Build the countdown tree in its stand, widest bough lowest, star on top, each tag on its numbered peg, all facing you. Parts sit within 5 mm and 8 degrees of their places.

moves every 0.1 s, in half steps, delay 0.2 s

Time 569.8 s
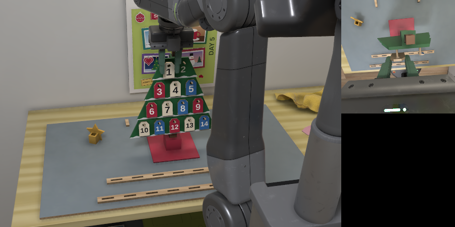C532 R499639519497600509598501519030e528559428

hold
hold
R503498499
hold
R501498498
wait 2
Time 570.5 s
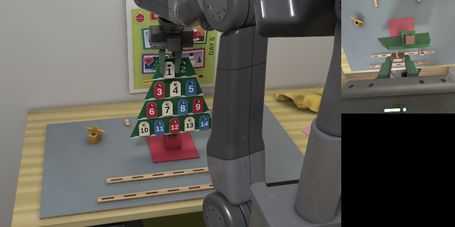C532 R499639519497600509598501519030e528559428

R500502509
R496506521502502501500
R495508524
R496508521503500499510
R498504513503500499506
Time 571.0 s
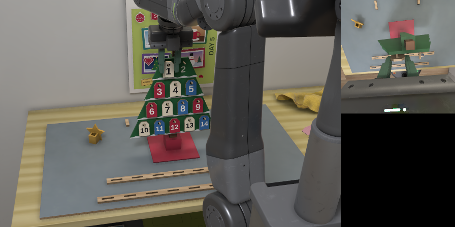C532 R498639521497599510598501519030e527559429

R498502504500500500500
hold
R500500500
hold
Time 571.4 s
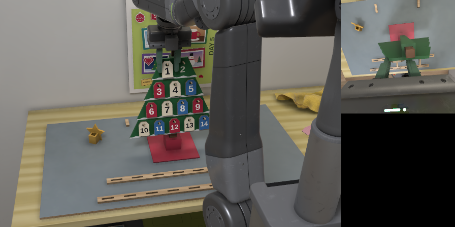C532 R498640524498599511598500519036e525560432

hold
hold
hold
hold
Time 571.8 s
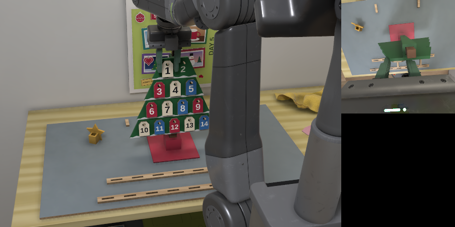C532 R498641524498599510598500519036e525560432

R503490486
R506480470
R505482445498500499500
R504494424496500500506
R507512405494500499500
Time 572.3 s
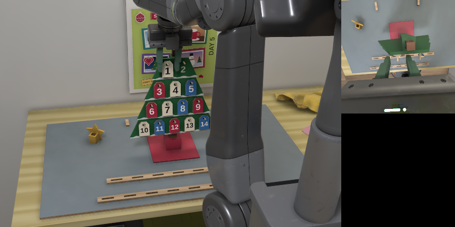C532 R498638520498599510598500519036e527559429

R512528399492500498500
R519544400490498497500
R525556410490498497500
R534568423492500498500
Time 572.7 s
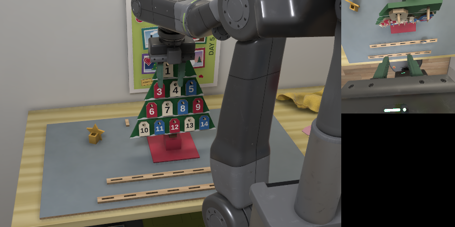C532 R500642500499600506598500519042e533558416

R543578441491500500500
R551586465489500499500
R556588490490500497500
R560586514492500498500
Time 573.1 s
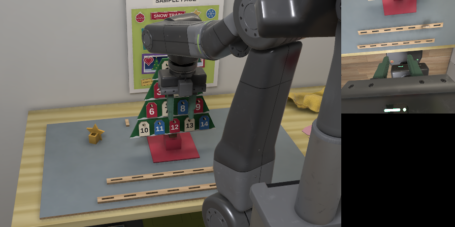C532 R508658485499600499598501519042e538558408

R562582533492500498500
R561576548493500496500
R558572558493498496500
R555566565493498496500
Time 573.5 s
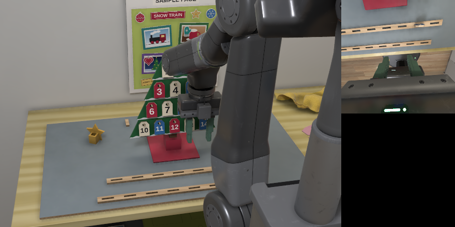C532 R519674487500600493598501519042e532558420

R551562568493500496500
R543556562495500497500
R533552550496500498500
R519542530498500499500
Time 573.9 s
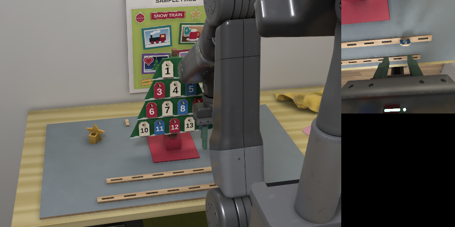C532 R532690502502599486598500520042e528563445

R508534511
R503520499
R501510498
R501504498
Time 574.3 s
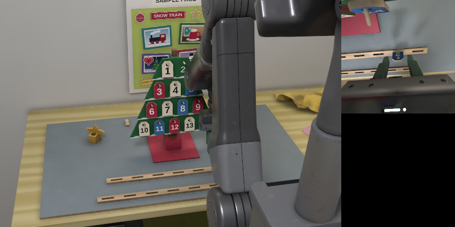C532 R536699508503599484598500520042e528569459

hold
hold
hold
R498516495
R497532492
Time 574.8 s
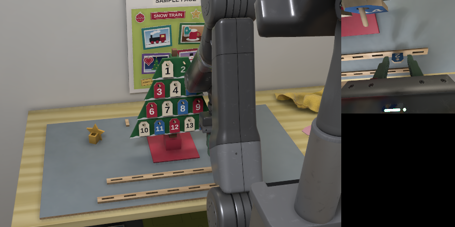C532 R536700508503599485598500520042e527569460

R499534493
R501524494
R500514496
R499504497500500500500
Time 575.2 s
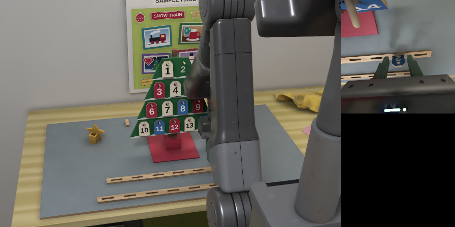C532 R536706507503599485598500520042e526571464

hold
R501498498500500500460
R501498498500500500460
R501500498500500500460
hold
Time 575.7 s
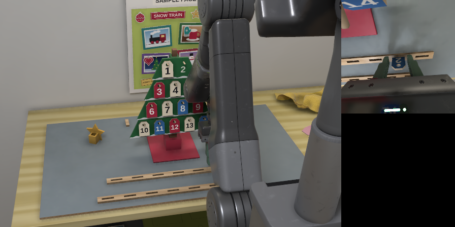C532 R536707506503599485598500520042e526572465

R501500498500500500490
R501500498500500500490
R501500498500500500490
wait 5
R501486498
R501472498500494500500
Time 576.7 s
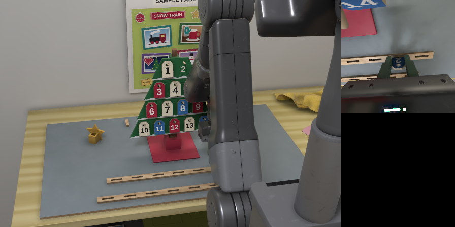C532 R536707506503599484598500520030e526572465

R500460500500476500500
R498454499500454500500
R496442498500434500500
R494434499502420501500
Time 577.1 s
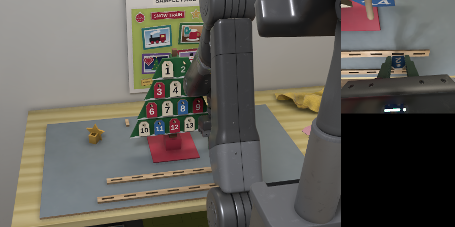C532 R536701506505599485595500532030e527570461

R493430501502416501500
R490430502500414500500
R486432502500414500500
R481432502499414502500
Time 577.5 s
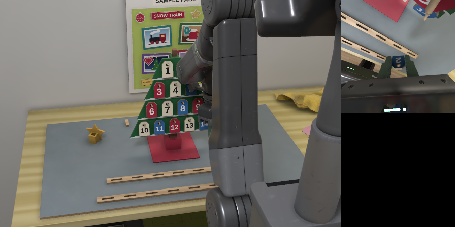C532 R534687507512599491561500579030e527564449

R479432503499414502500
R478434504500414500500
R475434505500414500500
R473436504499414502500
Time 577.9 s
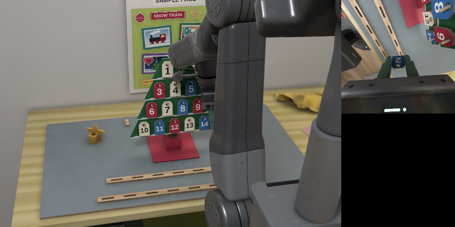C532 R530673508514599499501501600030e528560436

R470436505499414502500
R467436508499414502500
R466438510499414502500
R465440512499414502500
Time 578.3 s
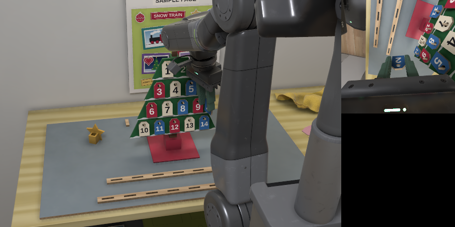C532 R524659509511599507441501581030e531558425

R462442514499414502500
R462444517500414500500
R465452525500420500500
R469462531499428502500
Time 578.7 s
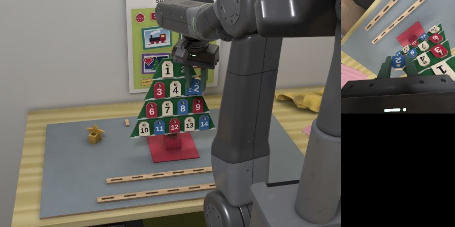C532 R516646512504599512404500530030e532558420

R478478531499450502500
R488490528500472500500
R496496518500488500500
R497500510
